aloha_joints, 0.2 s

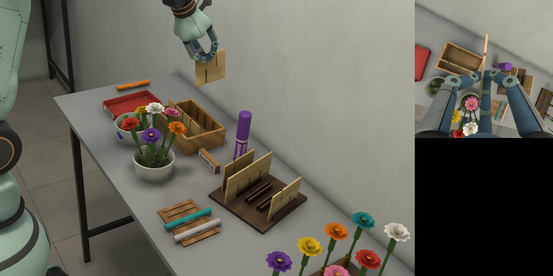R joints 6 1 97 -3 44 103, 523 -70 1093, 44 -11 -89, -29 -96 -3, 0, tips 0 -10 146, 8 0 146, 2 4 142. Torso joints 190. Base. Camera -301 -831 1600, 62 55 -56, 70 -71 8
[0.112, 0.020, 1.700, -0.055, 0.768, 1.792, 0.00, 0.000, -0.010, 0.146, 0.008, 0.000, 0.146, 0.002, 0.004, 0.142, 0.190, 0.000, 0.000, 0.000]

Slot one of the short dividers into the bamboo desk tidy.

[0.296, 0.024, 1.673, 0.115, 0.802, 1.570, 0.22, 0.001, 0.016, 0.129, -0.023, -0.014, 0.119, 0.020, -0.017, 0.120, 0.190, 0.000, 0.000, 0.000]
